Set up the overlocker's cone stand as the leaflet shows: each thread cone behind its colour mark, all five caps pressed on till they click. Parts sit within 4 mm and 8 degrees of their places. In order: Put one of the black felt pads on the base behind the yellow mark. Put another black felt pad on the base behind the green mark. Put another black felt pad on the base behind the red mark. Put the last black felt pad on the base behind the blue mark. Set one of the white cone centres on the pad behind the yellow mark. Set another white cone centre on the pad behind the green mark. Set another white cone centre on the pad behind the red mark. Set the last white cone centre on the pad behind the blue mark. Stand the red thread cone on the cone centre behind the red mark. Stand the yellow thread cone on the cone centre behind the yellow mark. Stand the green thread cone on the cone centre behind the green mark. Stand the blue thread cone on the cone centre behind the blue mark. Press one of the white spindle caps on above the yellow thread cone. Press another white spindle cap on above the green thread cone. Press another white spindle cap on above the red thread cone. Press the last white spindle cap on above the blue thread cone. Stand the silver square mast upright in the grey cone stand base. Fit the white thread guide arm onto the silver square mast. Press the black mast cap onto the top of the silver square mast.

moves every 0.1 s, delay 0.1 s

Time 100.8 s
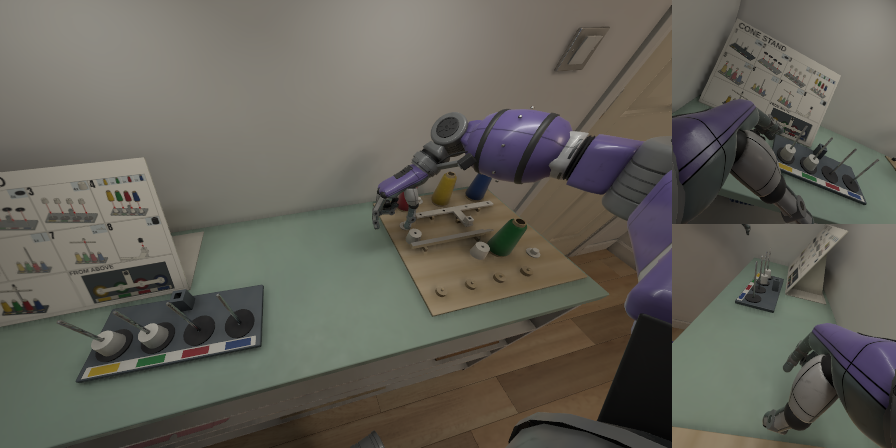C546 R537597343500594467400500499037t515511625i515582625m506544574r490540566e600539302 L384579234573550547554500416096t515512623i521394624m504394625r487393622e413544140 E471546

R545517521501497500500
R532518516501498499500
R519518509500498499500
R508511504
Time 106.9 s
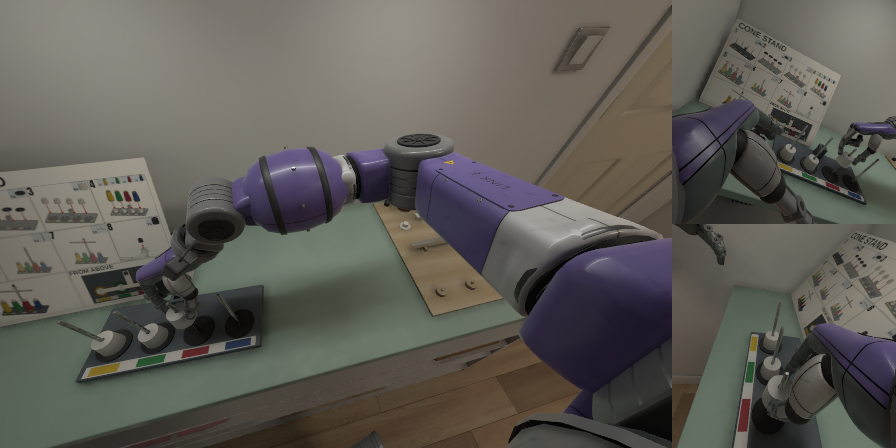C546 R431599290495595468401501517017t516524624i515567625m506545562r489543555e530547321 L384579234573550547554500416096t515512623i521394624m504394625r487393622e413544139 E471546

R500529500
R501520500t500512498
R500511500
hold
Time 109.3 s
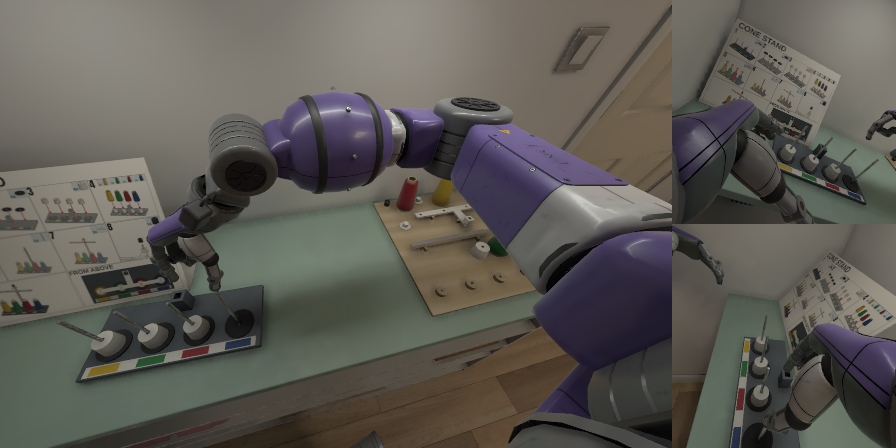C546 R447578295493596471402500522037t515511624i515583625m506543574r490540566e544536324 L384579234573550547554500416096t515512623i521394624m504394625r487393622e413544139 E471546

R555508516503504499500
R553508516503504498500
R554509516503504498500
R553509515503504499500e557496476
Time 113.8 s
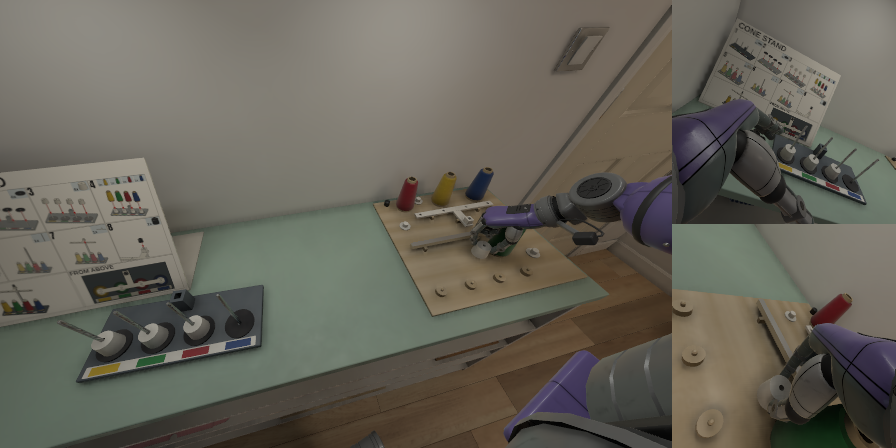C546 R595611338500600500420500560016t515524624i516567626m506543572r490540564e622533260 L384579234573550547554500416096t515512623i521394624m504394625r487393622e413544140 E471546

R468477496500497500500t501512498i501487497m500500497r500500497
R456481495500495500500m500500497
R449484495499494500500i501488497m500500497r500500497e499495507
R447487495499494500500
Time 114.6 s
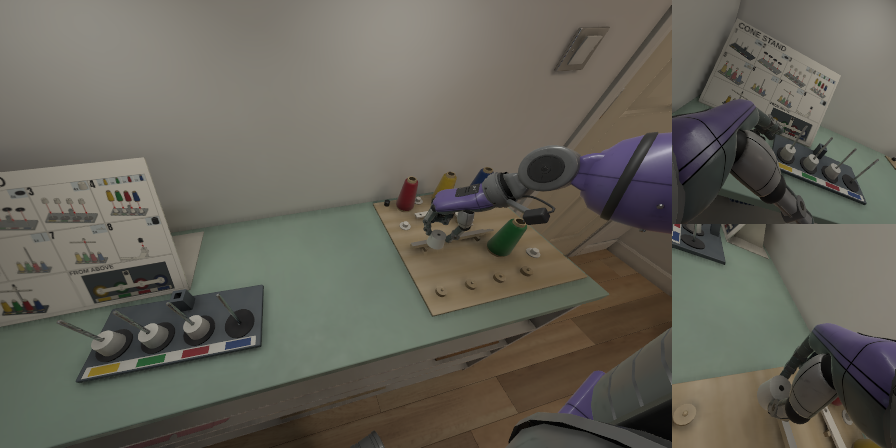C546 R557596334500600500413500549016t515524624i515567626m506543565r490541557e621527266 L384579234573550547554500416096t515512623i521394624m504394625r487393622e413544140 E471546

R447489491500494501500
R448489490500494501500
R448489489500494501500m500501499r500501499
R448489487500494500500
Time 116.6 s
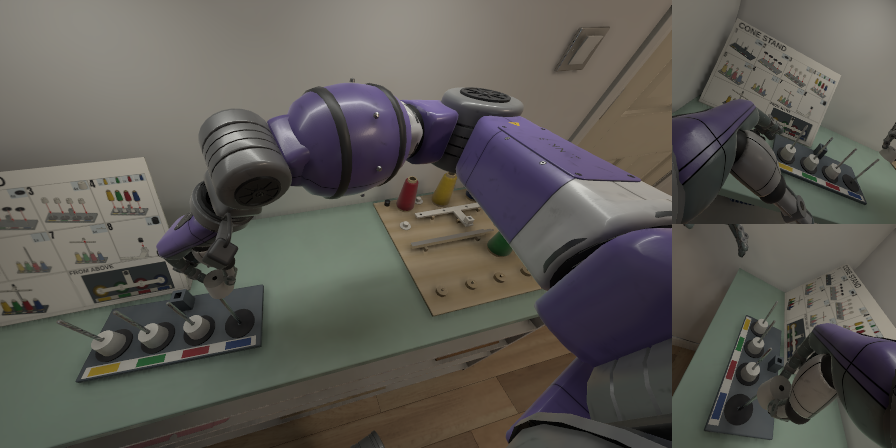C546 R453577295501600500400501509017t515524624i515567626m506545563r490543556e546533325 L384579234573550547554500416096t515512623i521394624m504394625r487393622e413544140 E471546

hold
hold
hold
R500502500
R500506501e501499500
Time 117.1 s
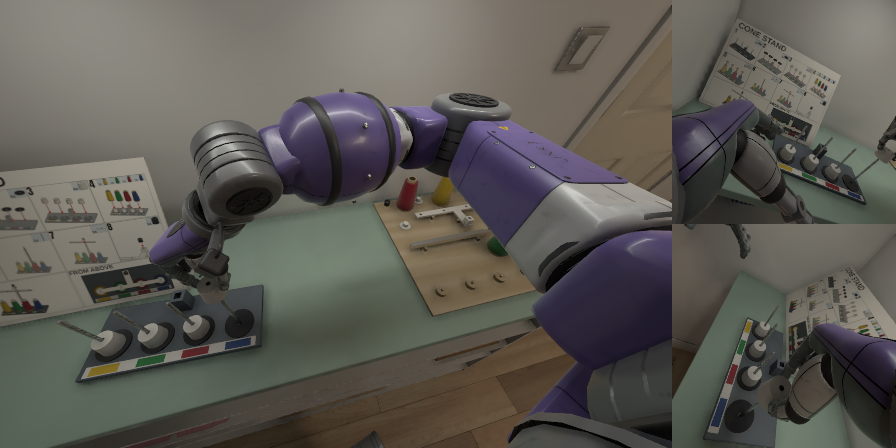C546 R450579293500600500400500508017t515524624i515567626m506545563r490543556e543535325 L384579234573550547554500416096t515512623i521394624m504394625r487393622e413544139 E471546

R500513501499500500500
R500518501497500500500
R500519501491500500500
R500517503486500501500
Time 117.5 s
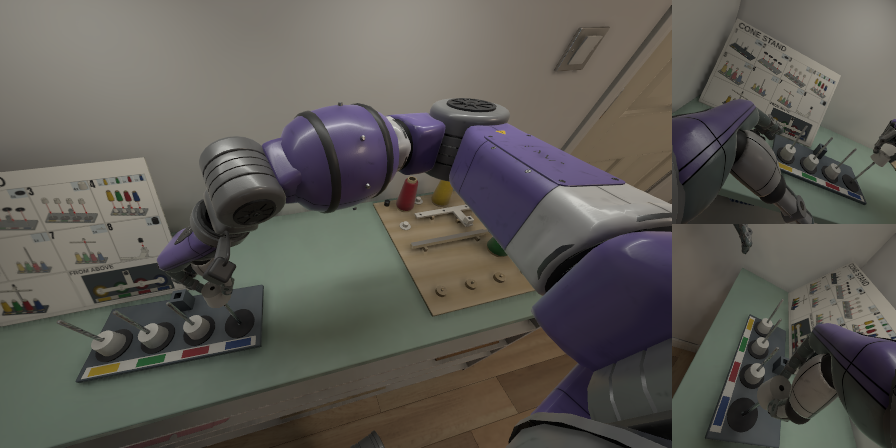C546 R450584294500600498400500508017t515524624i515567626m506545563r490543556e543537325 L384579234573550547554500416096t515512623i521394624m504394625r487393622e413544140 E471546

R501516504483500502500
R501518503483500502500
R500527502487500501500
R500537502492500501500
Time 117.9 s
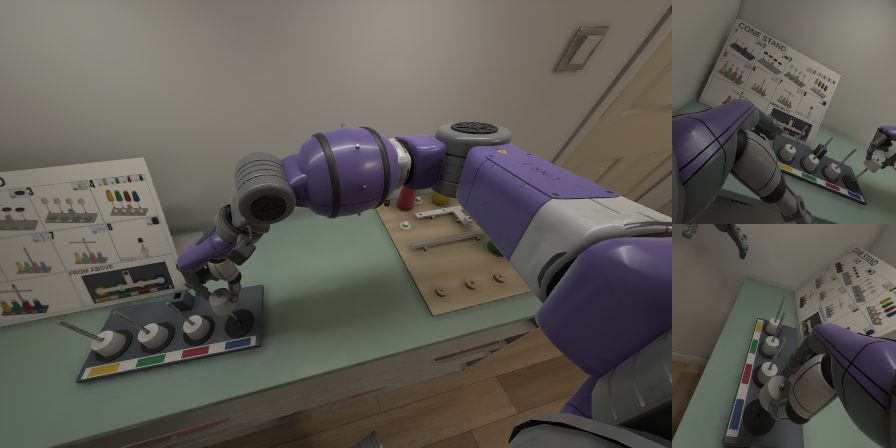C546 R450591294498597475400500508016t515524624i515567626m506545563r490543556e548545323 L384579234573550547554500416096t515512623i521394624m504394625r487393622e413544139 E471546

R500538501496500500500
R500532500e499513496
R500524500
R500517500
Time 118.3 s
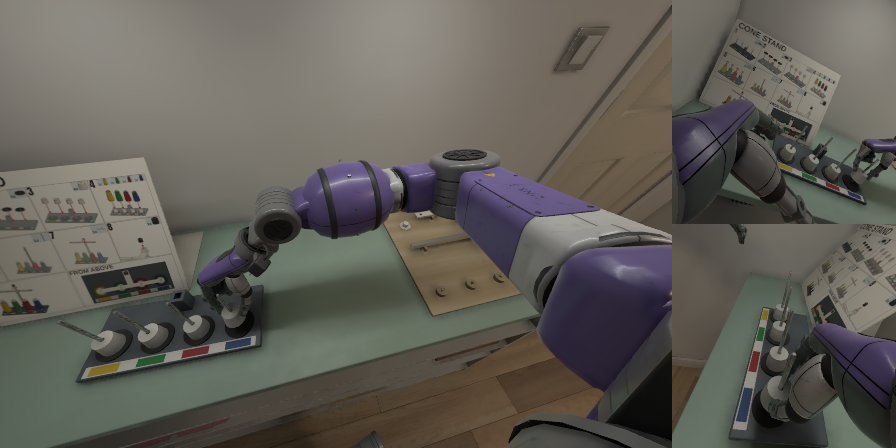C546 R450606294498595468400500508016t515524624i515567626m506545563r490543556e549553321 L384579234573550547554500416096t515512623i521394624m504394625r487393622e413544139 E471546

R500509500
R500503500
hold
hold
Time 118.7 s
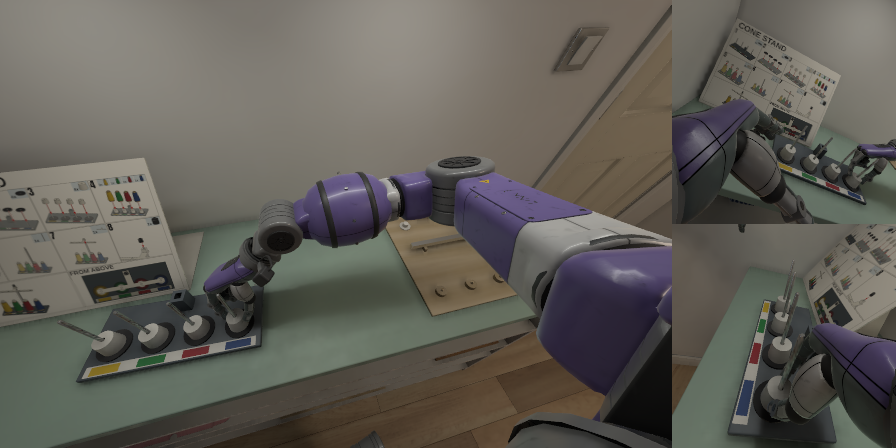C546 R450611294497595468400500508016t515524624i515567626m506545563r490543556e549555321 L384579234573550547554500416096t515512623i521394624m504394625r487393622e413544140 E471546

R500500500500501500500t501510498i501490497
R500500500500502500500t501504499i501496499
R500500500500502500500t500499500i500501500
R500500500500502500500t500499500i500501500
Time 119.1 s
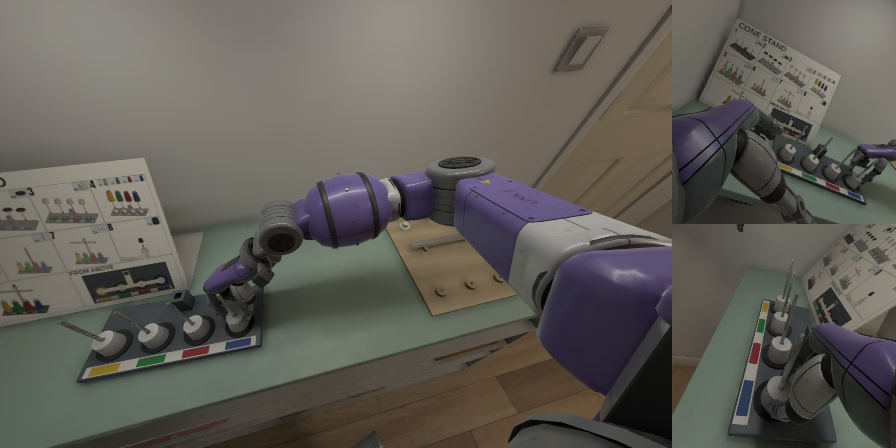C546 R450611294497595468400500509017t515524624i515567625m506545563r490543556e549555321 L384579234573550547554500416096t515512623i521394624m504394625r487393622e413544140 E471546

R500500500500502500500t500499500i500502500
R500499500500502500500t500498500i500502500
R500491500t500496500i500505500m500500501
R500480500t500493500i500508500m500499505r500498505
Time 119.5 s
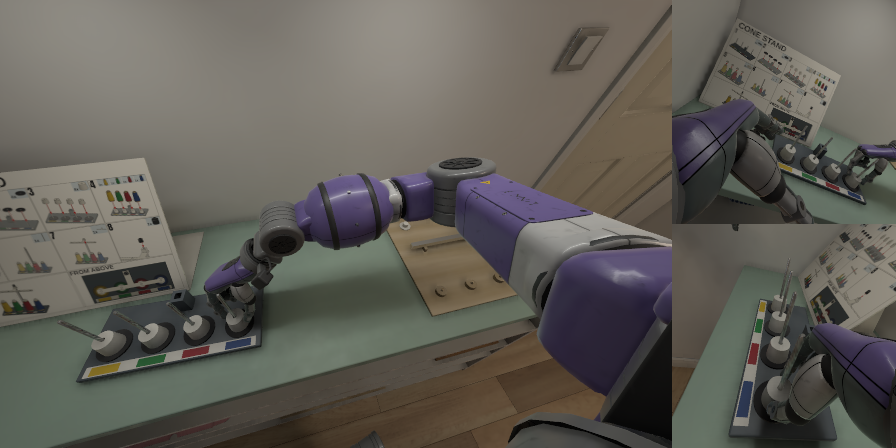C546 R450611294496595468401500512020t515522624i515569626m506545563r490543556e549556320 L384579234573550547554500416096t515512623i521394624m504394625r487393622e413544140 E471546

R500467500t500495500m500499506r500499505
R500458500t500498500m500500506r500499505
R500454500m500500506r500499505e500474507
R500457500m500499505r500499505
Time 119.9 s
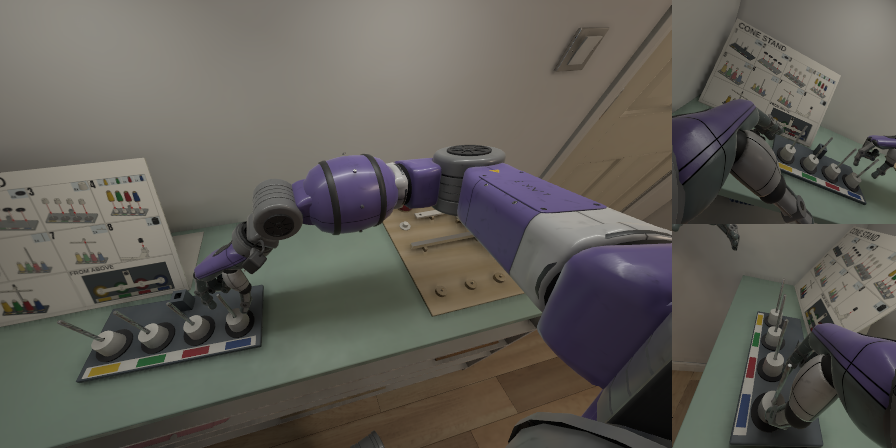C546 R450598294496595468401500513029t515516624i515577626m506544569r490541561e550550322 L384579234573550547554500416096t515512623i521394624m504394625r487393622e413544140 E471546

R500465500
R500477499
R500488500m500500501
hold
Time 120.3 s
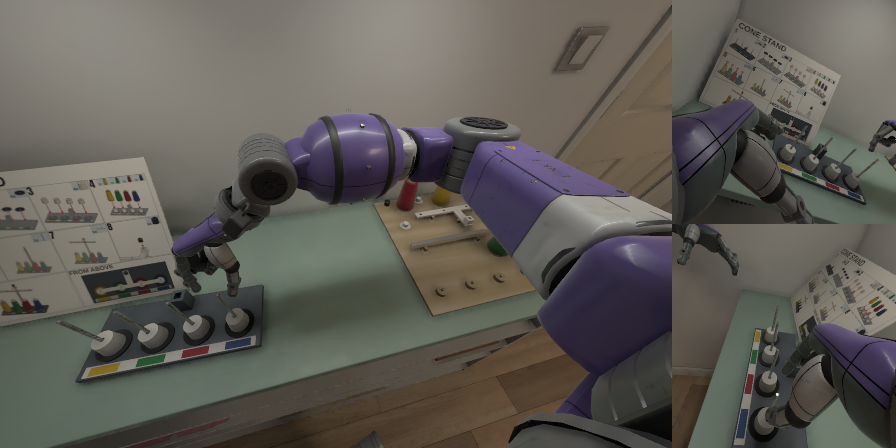C546 R450583294496595468401500513029t515516624i515577626m506543574r490540566e550541324 L384579234573550547554500416096t515512623i521394624m504394625r487393622e413544140 E471546

hold
hold
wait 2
Rt500497501i501504501m500500504
Rt500488501i503514501m499505522
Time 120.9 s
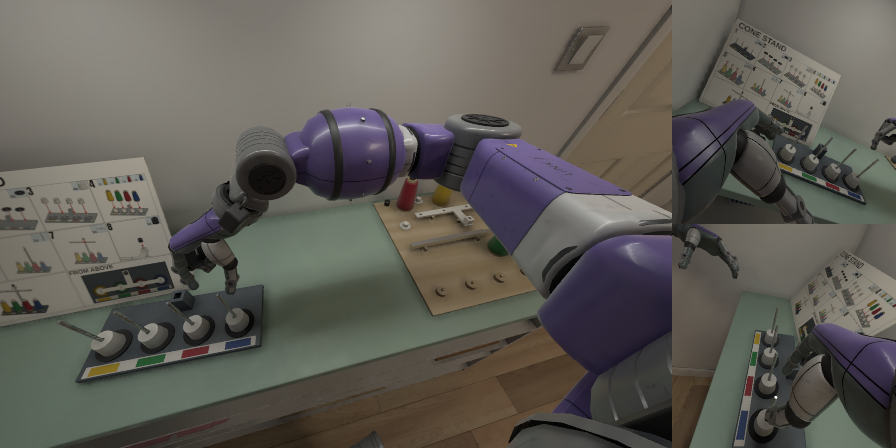C546 R450582294496595468401500513029t515516624i515578626m506543575r490540566e550541324 L384579234573550547554500416096t515512623i521394624m504394625r487393622e413544139 E471546

Rt500479500i505519500m498528543
Rt500477498i506522498m498552543
Rt500483498i506515498m499551525
Rm503535506
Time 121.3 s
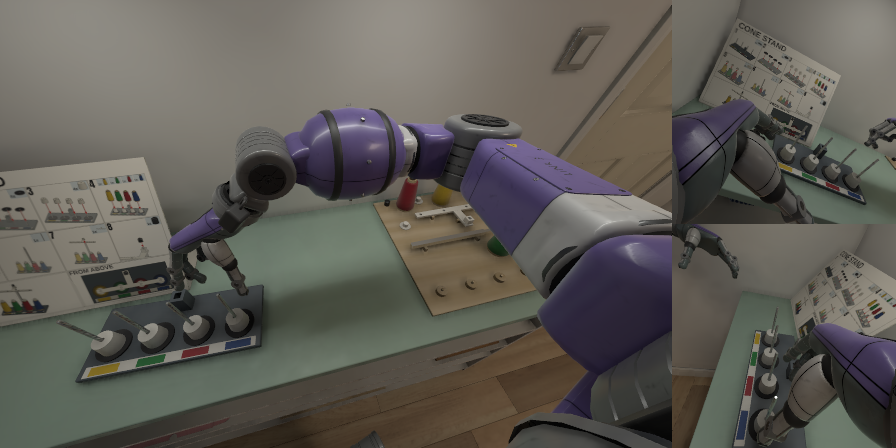C546 R450582294496595468401500513084t515492624i521602625m504582624r490540566e550541324 L384579234573550547554500416096t515512623i521394624m504394625r487393622e413544139 E471546

Rm502516499
Rm502507499
R501499501t500502501i500494501m500497500
R507493506500501500500t500508501i500488501m500489500
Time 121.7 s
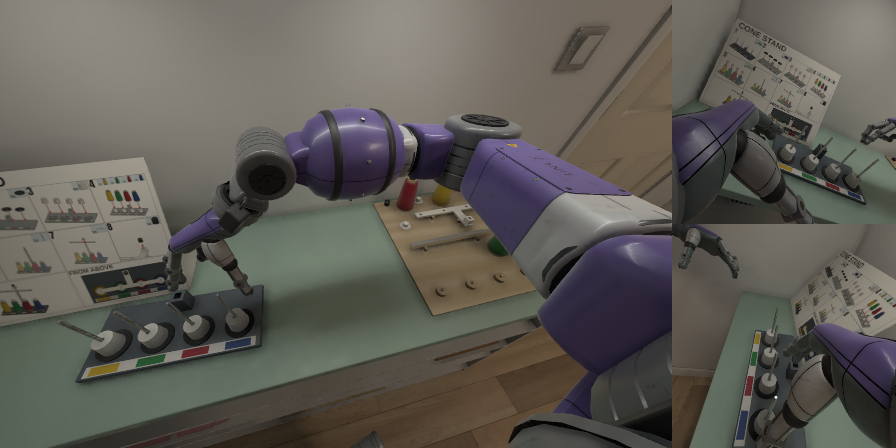C546 R450582294496595468401500513096t515488623i524605624m506606625r490540566e550541324 L384579234573550547554500416096t515512623i521394624m504394625r487393622e413544139 E471546

R515487512501502500500t500512501i500486500m500487500
R527488522502503500500t500513501i500490500m500488500
R536491531503503500500m500495500
R542495536504504499500m500496500e544490491
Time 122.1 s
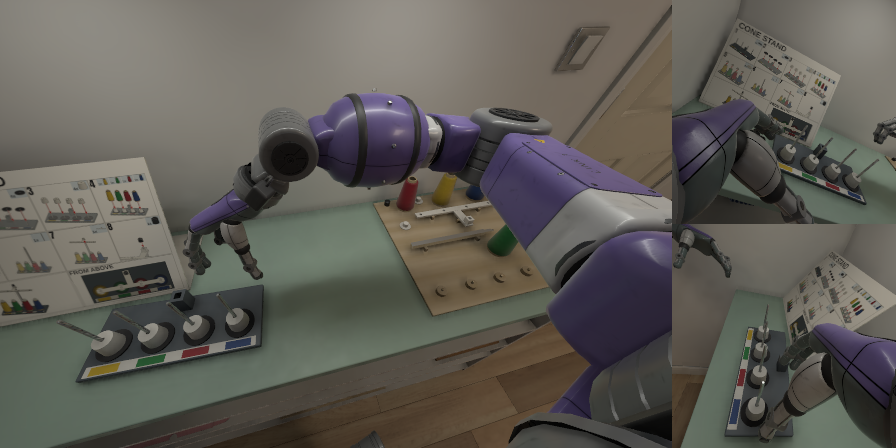C546 R459577301495595470401500516073t515502627i524589625m506591625r490540566e557539323 L384579234573550547554500416096t515512623i521394624m504394625r487393622e413544140 E471546

R542498536504504499500m500499500
R542499535504504499500t500499500i500497500m500496500r500500499
R542501535503504499500i500499500m500499500r500500501
R542502536503503498500t500501500r500500501
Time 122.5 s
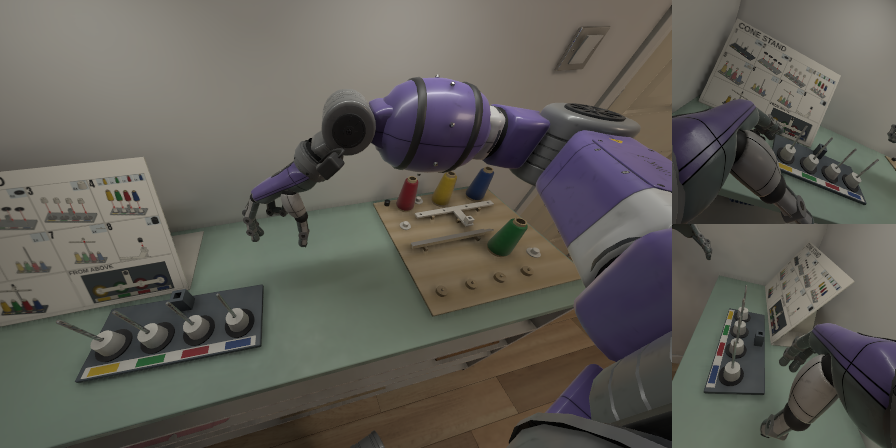C546 R477576317494597476402499522069t515503625i524587625m506587625r490540565e576536318 L384579234573550547554500416096t515512623i521394624m504394625r487393622e413544139 E471546

R541502536504503498500t500506500i500498500m500498500r500500499
R541502535504504499500t501510500i499496500m500496500r500500497e527494483
R542502536504504499500t500499499i500502500m500501500r500499500
R542501536504504498500t500497499i500503500r500500501
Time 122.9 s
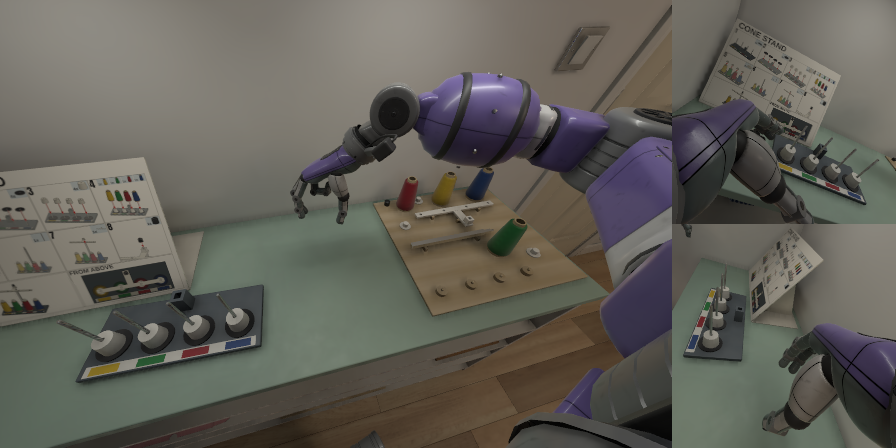C546 R495577333494598482404499527060t515510625i523585625m506585625r490540564e590535311 L384579234573550547554500416096t515512623i521394624m504394625r487393622e413544140 E471546

R541502535503504498500
R541501536503504499500t500499500
R542502536504504499500
R542502536504504498500
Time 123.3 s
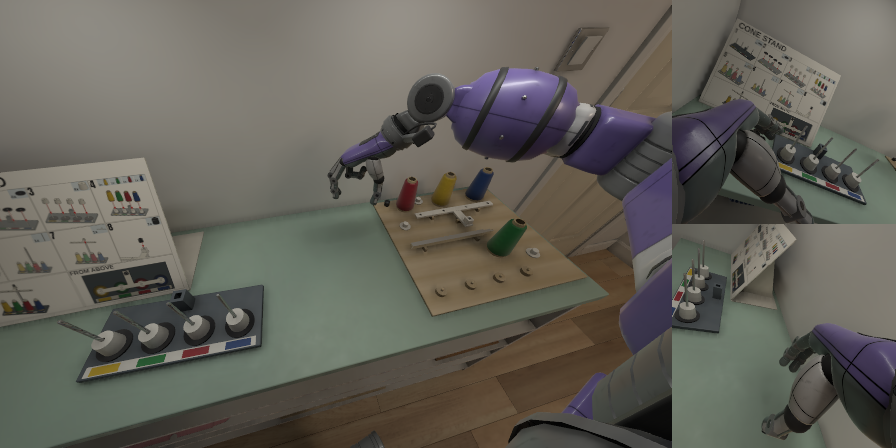C546 R514578348495599487406499533067t515505624i524588625m506588625r490540566e597534305 L384579234573550547554500416096t515512623i521394624m504394625r487393622e413544140 E471546

R541502536504504498500
R541501536504504498500
R542502535504504498500
R542504536503504498500
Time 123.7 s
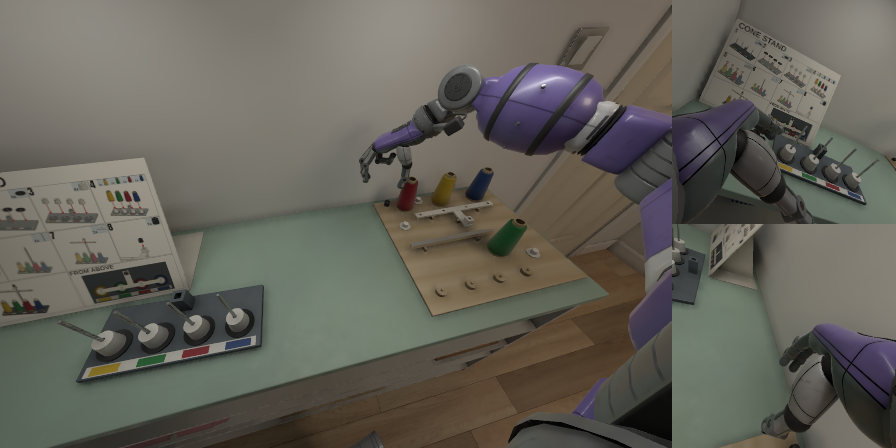C546 R532579364497600493408500538067t515505624i524588625m506588625r490540566e600534302 L384579234573550547554500416096t515512623i521394624m504394625r487393622e413544140 E471546

R541505536503504498500e496498504
R539507535504504498500
R537509532504504498500
R528514523503503498500
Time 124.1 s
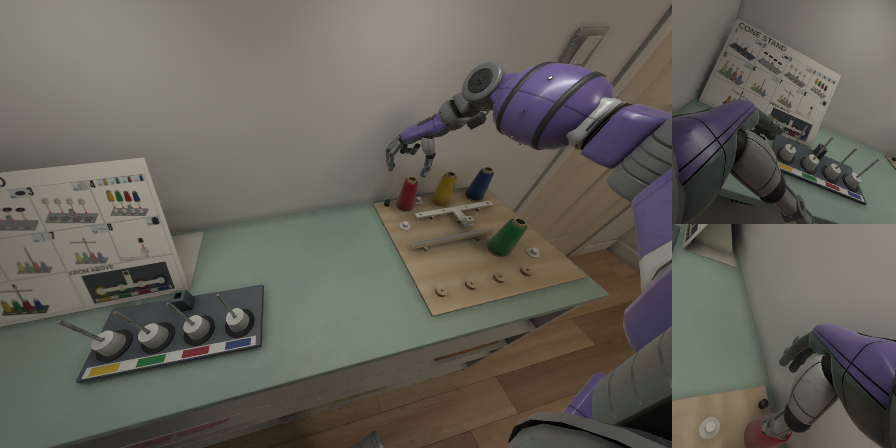C546 R550581379499600498410500544067t515505624i524588625m506588625r490540566e599534303 L384579234573550547554500416096t515512623i521394624m504394625r487393622e413544140 E471546

R517515515502502499500
R507509507
R502503502
hold
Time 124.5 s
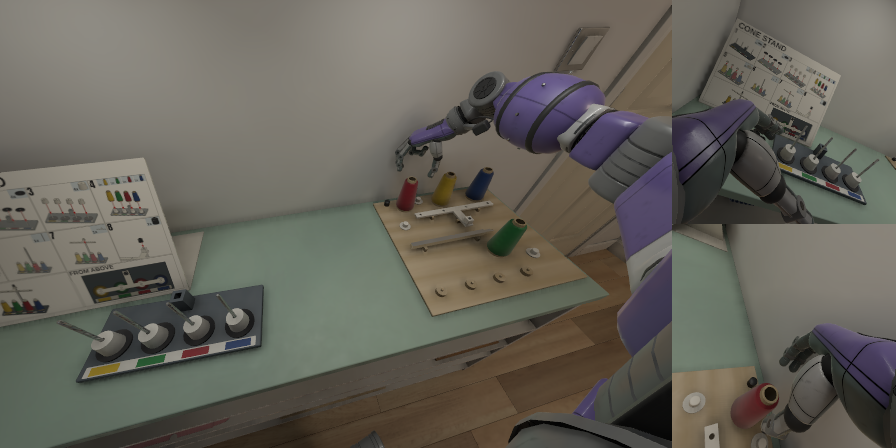C546 R557586385500600500411500546067t515505624i524588625m506588625r490540566e596536305 L384579234573550547554500416096t515512623i521394624m504394625r487393622e413544140 E471546

hold
R499507500t500506500i500495500m500495500
R499514499
R499520499t500505500i500495500m500495500
R500522499t500505500i500495500m500495500
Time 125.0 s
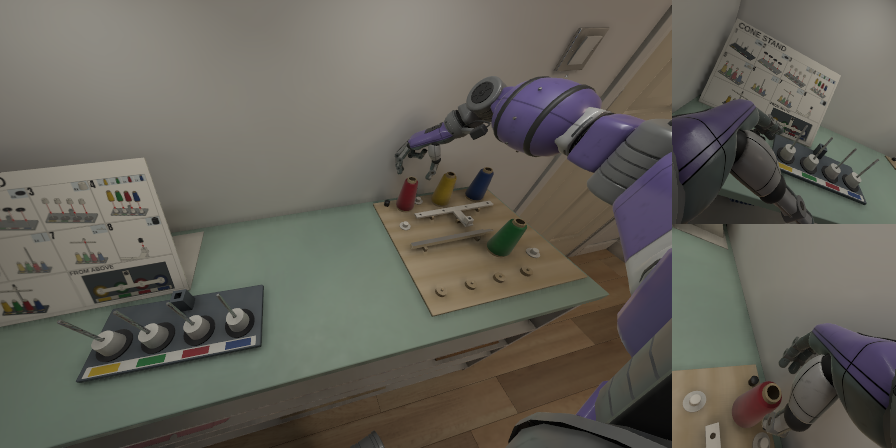C546 R556589385500600500411500546059t515510624i524584625m506584625r490540566e596537305 L384579234573550547554500416096t515512623i521394624m504394625r487393622e413544140 E471546

R500518500i500495500m500495500
R500513500t500504500i500495500m500495500
R499507500t500504500i500495500m500495500
Rt500504500i500495500m500495500
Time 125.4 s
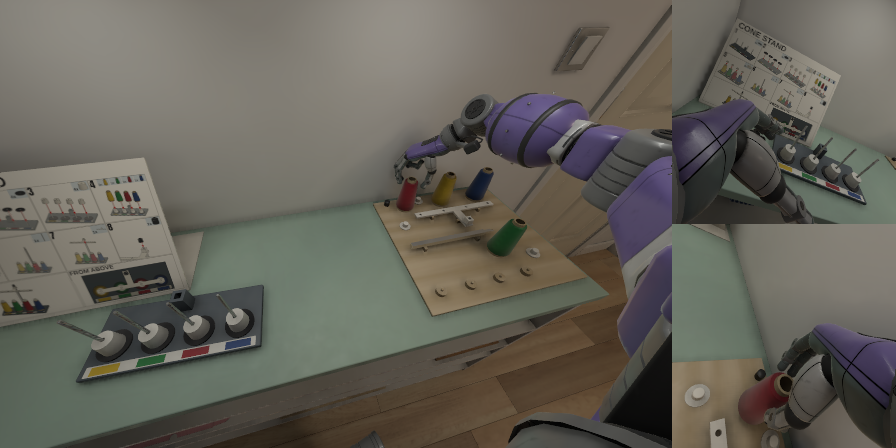C546 R556597385500600500411500546049t515514624i524578625m506578625r490540566e596539306 L384579234573550547554500416096t515512623i521394624m504394625r487393622e413544140 E471546

Rt500504500i500495500m500495500
Rt500504500i500495500m500495500
Rt500504500i500495500m500495500
Rt500504500i500495500m500495500
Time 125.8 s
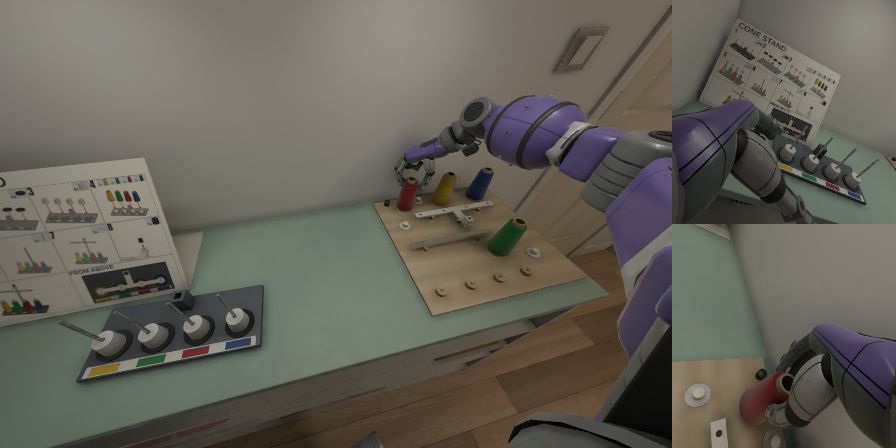C546 R556597385500600500411500546039t515519624i524572625m506573625r490540566e596539306 L384579234573550547554500416096t515512623i521394624m504394625r487393622e413544140 E471546

Rt500503500i500498500m500499500
Rt501510499i499496499m500497499r500500498
R501499500t501516496i499494498m500494497r500500497
R501491500t501517496i499492498m500493497r500500497
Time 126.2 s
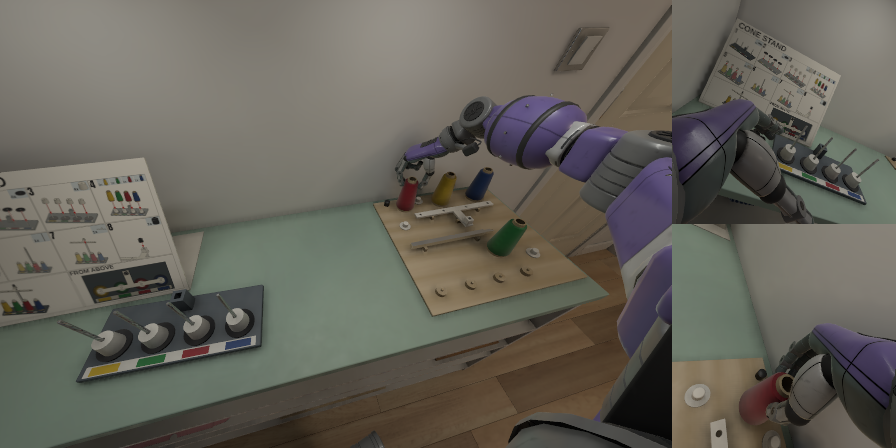C546 R556597385500600500411500546034t515521625i523570626m506570625r490540565e596539306 L384579234573550547554500416096t515512623i521394624m504394625r487393622e413544140 E471546

R498481499t501518496i499490498m500490497r500500497
R486475490r500500497
R473475479500499500500r500500497
R464479472m500491497r500501497
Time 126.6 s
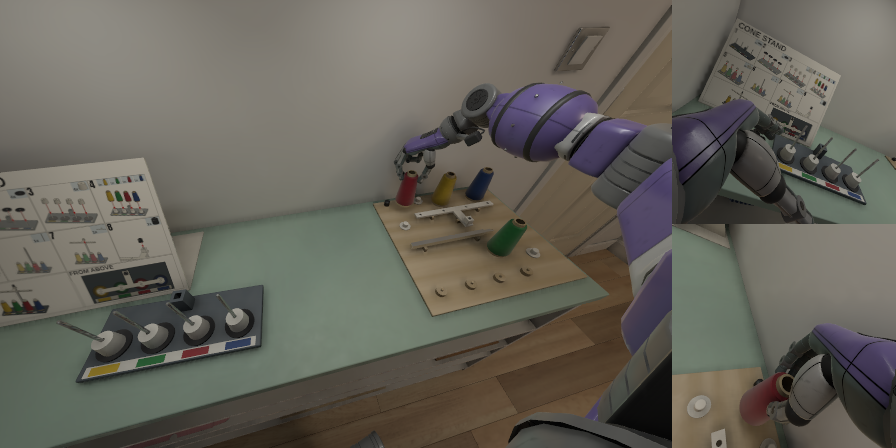C546 R552589382500600500411500546033t515521624i524569626m506569625r490540561e597537304 L384579234573550547554500416096t515512623i521394624m504394625r487393622e413544139 E471546

R459484469500499500500
R456487467r500501498e505493496
R456488466499498500500e502495498
R457488466r500501498e498498502
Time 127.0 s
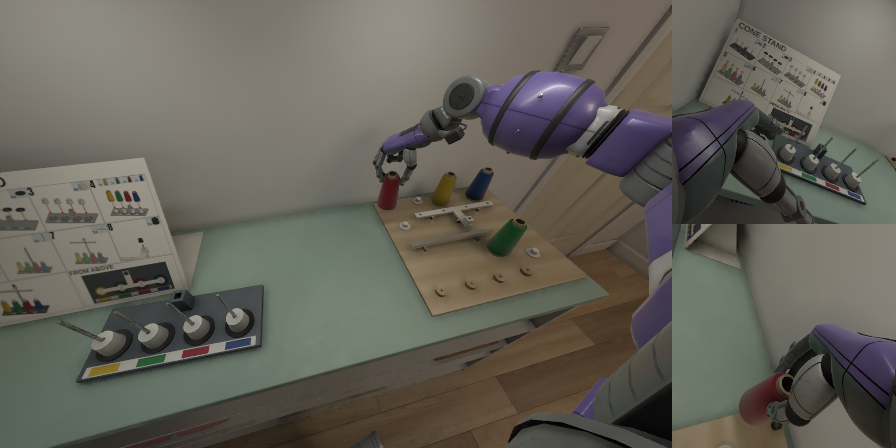C546 R534582368500600501410500544033t515521624i524569626m506569625r490542558e601534301 L384579234573550547554500416096t515512623i521394624m504394625r487393622e413544140 E471546

R456489466499498500500e496497505
R456488467e492498508
R456488467500499501500e488500511
R457489467500499501500e485499513
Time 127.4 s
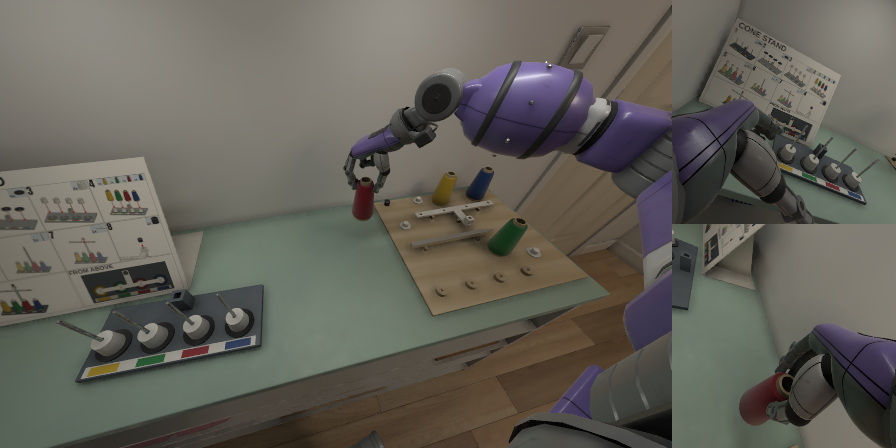C546 R515577354501600500409500542033t515521624i524569626m506569625r490542556e599533303 L384579234573550547554500416096t515512623i521394624m504394625r487393622e413544140 E471546

R457489466500498500500
R456488466500498500500
R456488467
R457489467499499501500
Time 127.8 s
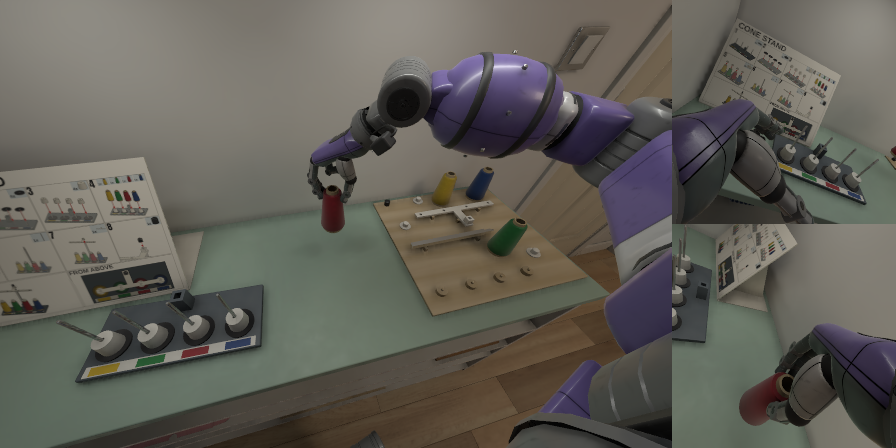C546 R496572339501600501408500540033t515521624i524569626m506569625r490542556e591533310 L384579234573550547554500416096t515512623i521394624m504394625r487393622e413544139 E471546

R457489467499498501500
R456489467500498500500e460494520
R456489467e456491518
R456488466500499500500e452492516
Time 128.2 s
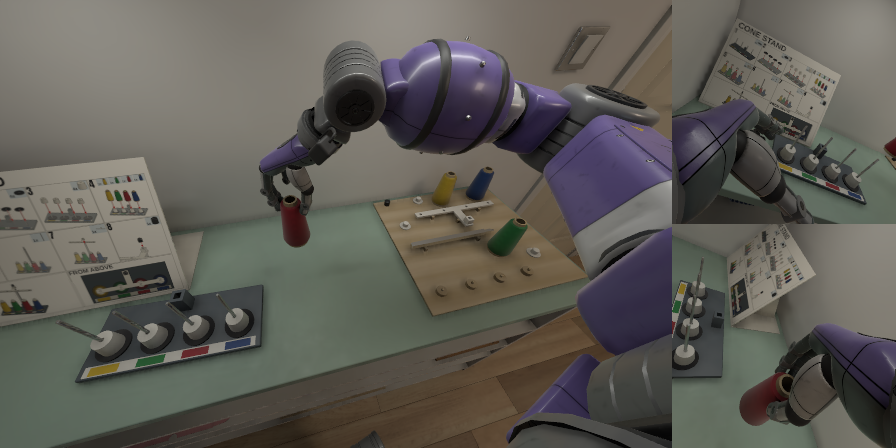C546 R477567325500600500408500538033t515521624i524569626m506569625r490542556e576531318 L384579234573550547554500416096t515512623i521394624m504394625r487393622e413544139 E471546

R456488466500498501500e451493513
R456490467e447492509
R456488467500498500500e445488505
R457490467
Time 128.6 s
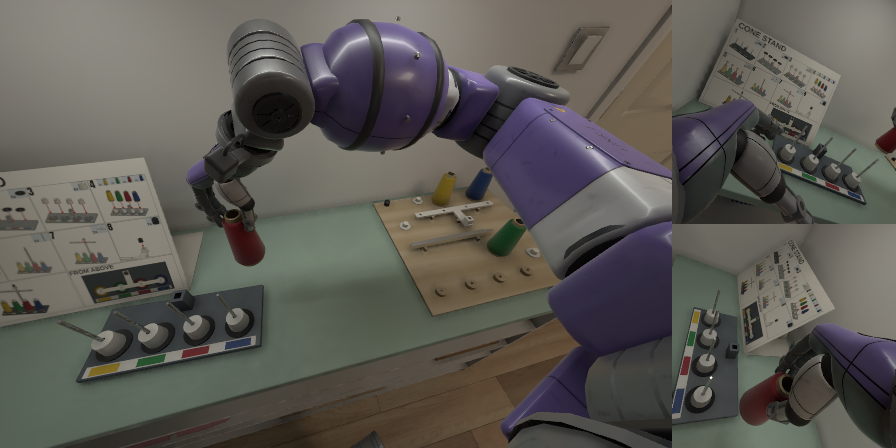C546 R458563311500600500407500536033t515521624i524569626m506569625r490542556e554528324 L384579234573550547554500416096t515512623i521394624m504394625r487393622e413544140 E471546

R456491466t502518496r500501500
R457494467500499501500
R459498468500498501500
R468504475e462498490
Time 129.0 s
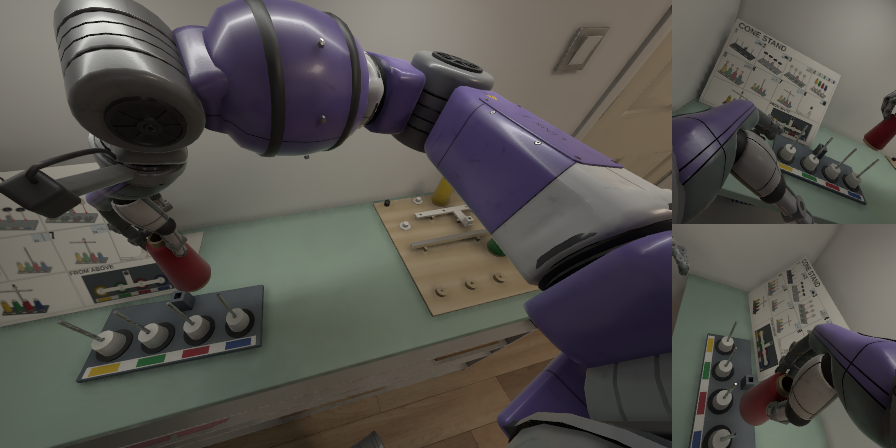C546 R439560296500600500406500535033t515521624i524569626m506569625r490543556e531524323 L384579234573550547554500416096t515512623i521394624m504394625r487393622e413544140 E471546

R479508484e477499493
R491507493
hold
hold
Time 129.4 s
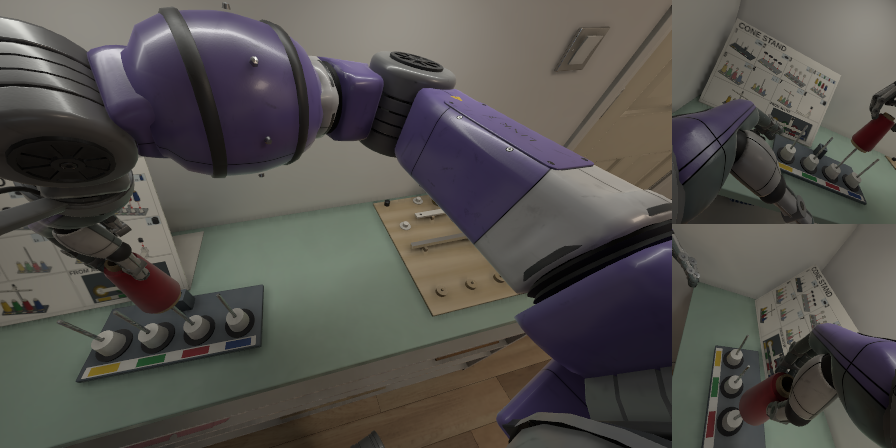C546 R431562290500600500406500534033t515521624i524569626m506569625r490543556e519524320 L384579234573550547554500416096t515512623i521394624m504394625r487393622e413544140 E471546

hold
R500509499
R500519499
R500531499
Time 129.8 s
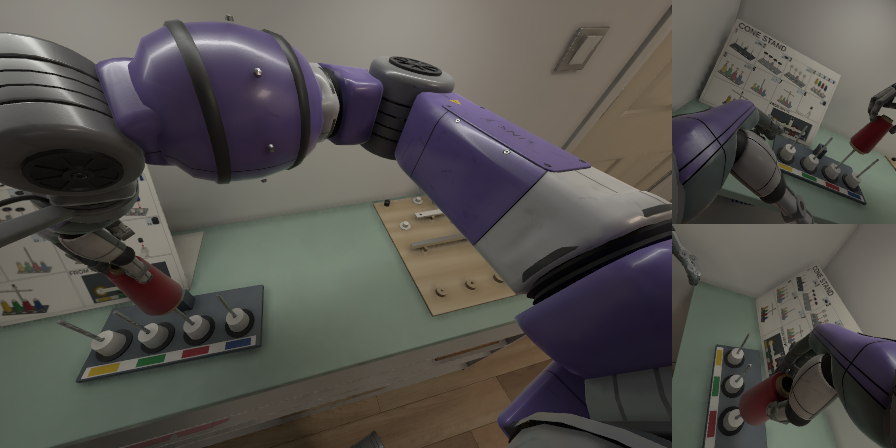C546 R431565290500600500406500534033t515521624i524569626m506569625r490543556e519525320 L384579234573550547554500416096t515512623i521394624m504394625r487393622e413544140 E471546

R500539499
R500544499
R500542499e501522499
R500536500
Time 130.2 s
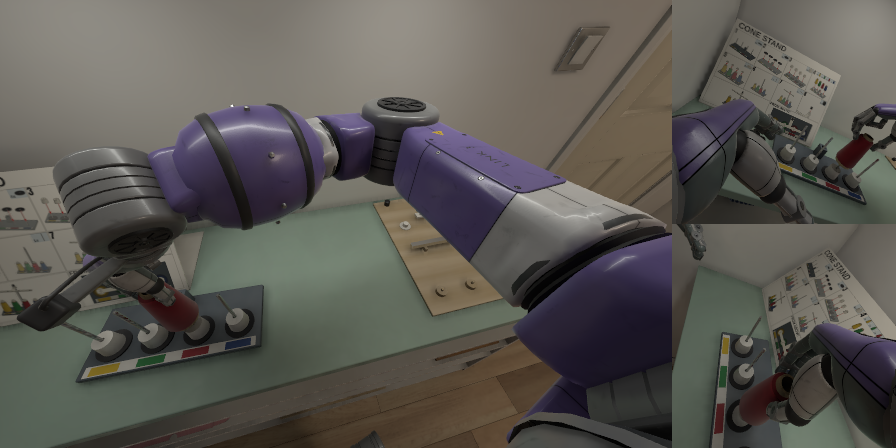C546 R431582290500600500406500534033t515521624i524569626m506569625r490543556e520535320 L384579234573550547554500416096t515512623i521394624m504394625r487393622e413544139 E471546

R500528500
R501521500
R501514500
R500507500
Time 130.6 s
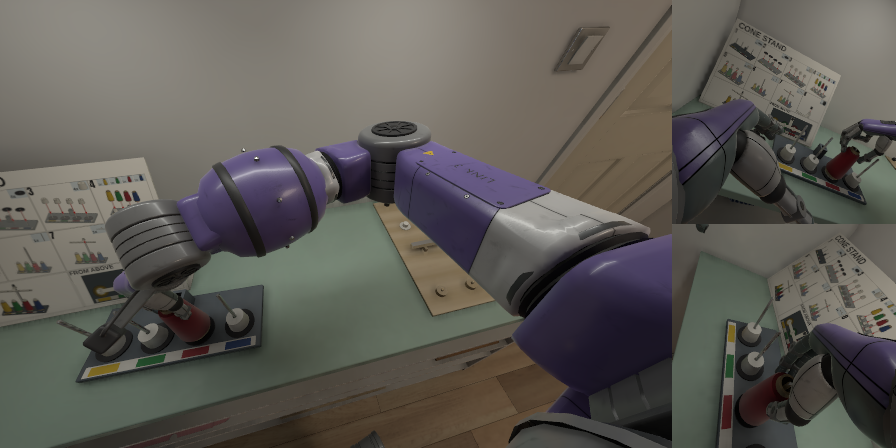C546 R431593290500600500406500534033t515521624i524569626m506569625r490543556e520542320 L384579234573550547554500416096t515512623i521394624m504394625r487393622e413544139 E471546

R500502500
hold
hold
R500500500500501500500t502514497i499493498m499493498
R500500500500502500500t501505499i500498499m500498499
